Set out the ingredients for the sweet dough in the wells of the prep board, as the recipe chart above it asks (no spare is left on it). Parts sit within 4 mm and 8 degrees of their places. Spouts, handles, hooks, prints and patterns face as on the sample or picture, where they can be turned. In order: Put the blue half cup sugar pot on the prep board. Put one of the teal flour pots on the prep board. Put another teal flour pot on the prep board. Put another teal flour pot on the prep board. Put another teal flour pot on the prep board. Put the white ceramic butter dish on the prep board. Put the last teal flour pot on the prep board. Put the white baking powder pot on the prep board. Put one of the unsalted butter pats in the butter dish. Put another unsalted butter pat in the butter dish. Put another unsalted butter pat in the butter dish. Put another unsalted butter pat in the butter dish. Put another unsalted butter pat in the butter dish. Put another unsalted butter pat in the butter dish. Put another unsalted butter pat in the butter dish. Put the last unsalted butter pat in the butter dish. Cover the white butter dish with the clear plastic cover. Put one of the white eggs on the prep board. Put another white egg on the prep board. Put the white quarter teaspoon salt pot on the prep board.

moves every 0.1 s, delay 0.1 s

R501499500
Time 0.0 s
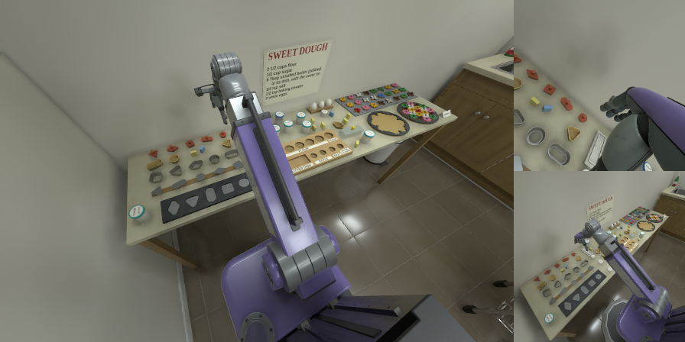C553 R460601397500600500454500589093t515490622i521603619m504605623r487605619l472601598e486563355

hold
Ri501500500r500493502l500498501
Ri502500500m501500500r500464501l501481507
Rm502500500r501442485l504457503
Rm502500500r503440464l509440482
Ri501500500r504462462l509452467
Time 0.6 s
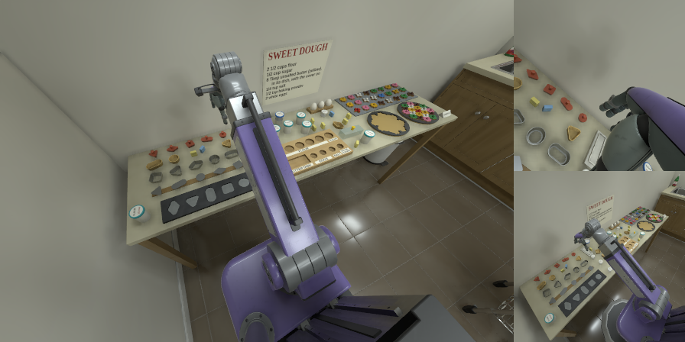C553 R460601397500600500454500589093t515490622i523603619m505605623r487570620l473581605e486563355

Rr503484473
Rr501496488l502495487
Rr500499495l502498494
R503502504500501500500t500504500i500497501m500496500r500500497
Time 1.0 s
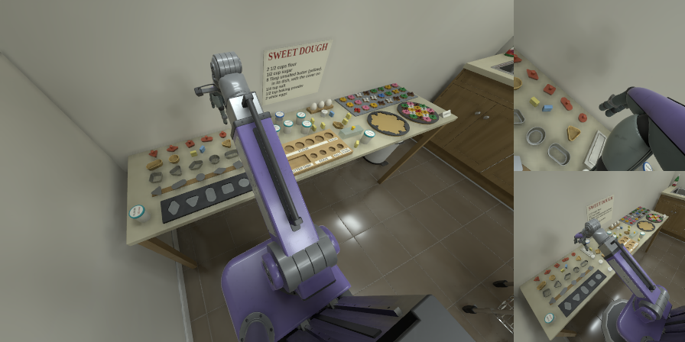C553 R460601397500600500454500589093t515490622i524603619m506605623r491532581l481533574e486563355

R505507510500503500500t500504501i500499501m500498501
R509514521500507500500t500509502i500496501m500496501r500499496l501500497
R513520531500511500500t500502500i500499501m500498500r500500499l500501500
R517524540500514500500t500501500i500501500m500500499
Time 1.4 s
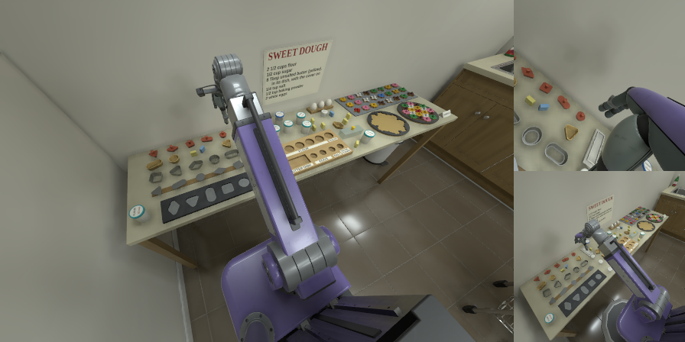C553 R462603401500600500458500591092t515495623i524601620m506602624r491532578l482532570e486565358

R519528544501517500500t500505500i500499500m500498500r500499498l501500499
R519529546501519500500t500498499i500499500m500500499r500499500l501500501
R519529545501520500500t500501500m500499500l501500501
R518527543501520500500t500506500i500497501m500496500r500500497l501500499
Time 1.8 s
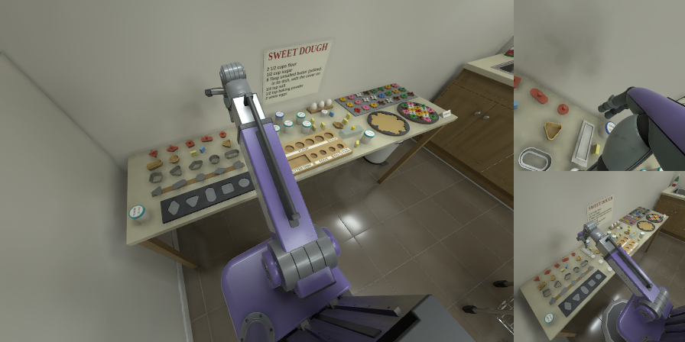C553 R468614418500600500478500598086t515498623i524600620m506600623r491531577l482532569e487574370

R518527543501521500500t500498499i500501500m501500500r500501500l500500501
R518527542501521500500t500498499i500499501m500499500
R518527542501521500500t500494499i500501500m500502500r500500501
R518527543501521499500
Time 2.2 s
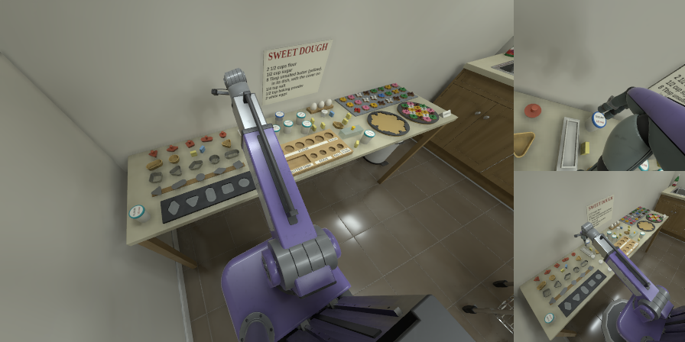C553 R475625435500600499506501600086t515498622i524599620m506599623r491532578l482532570e486582384

R518527544500520499500
R518528544500520500500
R519529546501520500500
R519528545501518500500
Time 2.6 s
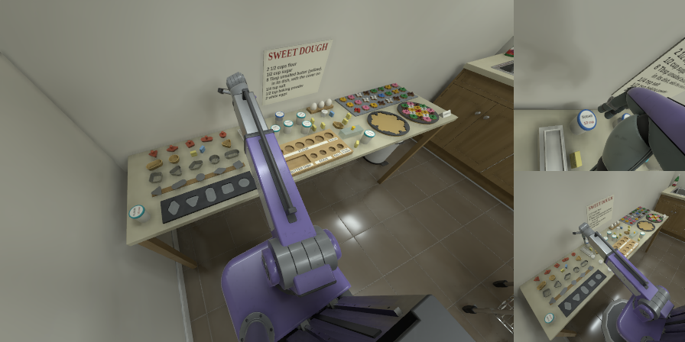C553 R482637452500600499533501594090t515495622i524599621m506600623r491531578l482532571e484591402

R518527543501515500500
R515522535501511500500
R511516526501506499500
R507509515
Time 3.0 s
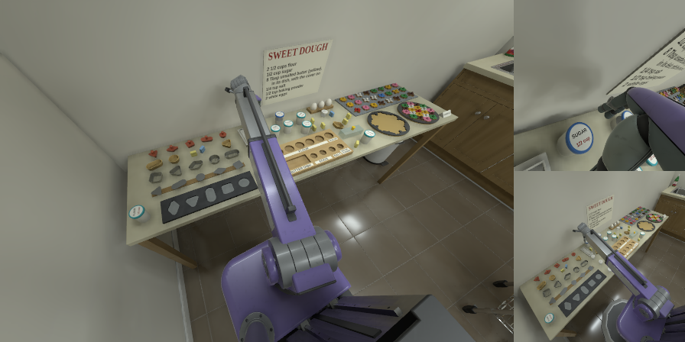C553 R488647469499600499552501585090t515495622i524599621m506600623r491531578l482532571e484600419

hold
hold
R501499499
hold
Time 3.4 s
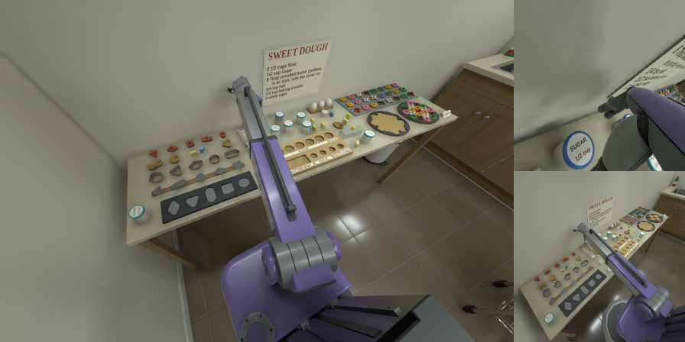C553 R490650473500600500554500584090t515495622i524599621m506600623r491531578l482532571e485602423

hold
hold
R501498498
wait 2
R500498499
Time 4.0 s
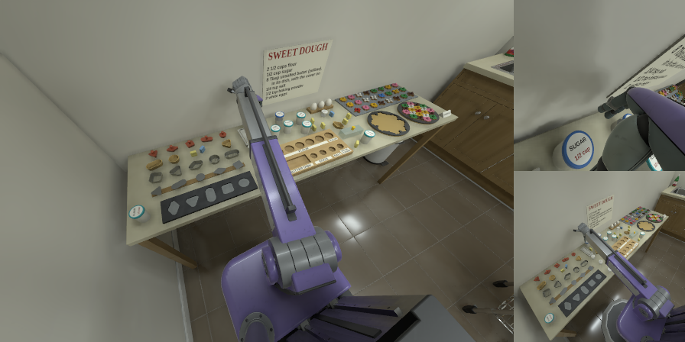C553 R490650473500600500553500585090t515495622i524599621m506600623r491531578l482532571e485602423

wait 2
R502508499t500503501i500498501m500499500
R503517498500501501500t500507500i500495501m500495500
R503525498t500510500i500492502m500492500
R502527498t500511500i500490502m500489500
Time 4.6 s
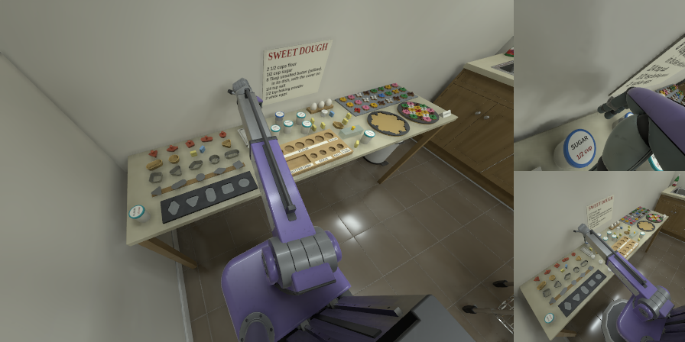C553 R490653473500600500554500584085t515497622i524597621m506599623r491531578l482532571e485605423

R502526499t500511500i500492501m500489500
R501522499t500509500i500491501m500489500
R501514499t500507500i500491500m500490500
R500508499t500505500i500496500m500495500
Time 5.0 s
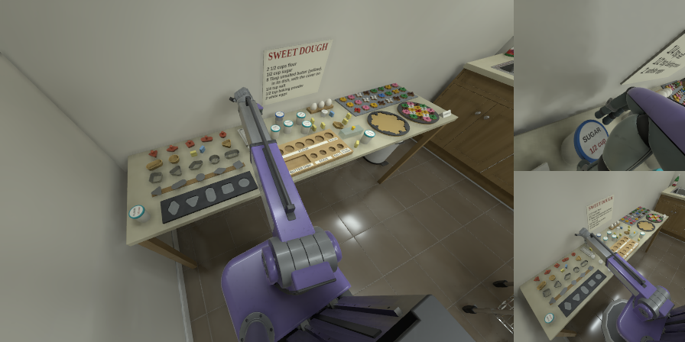C553 R491663472500600500554500584060t515511622i524586623m506585623r491531578l482532571e486614423

Rt500497500i500498500m500496500
R500500499t500498500i500502500m500498499l501500500
Rt500504499i500498500m500495499r500499496l501500497
Rt501512498i499495500m500493498l502499496
